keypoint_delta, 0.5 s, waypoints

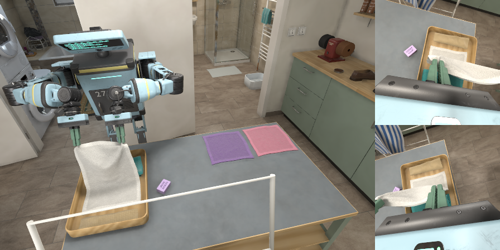R -505 604 703, 9 82 -57, -99 -1 -17, 3. L -323 627 738, 9 82 -56, -99 0 -17, 5. Base. Camera 910, -3 60 80, 100 4 0

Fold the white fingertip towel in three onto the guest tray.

R507534455496503502505503504 L508535456494501501503501502 B500500500
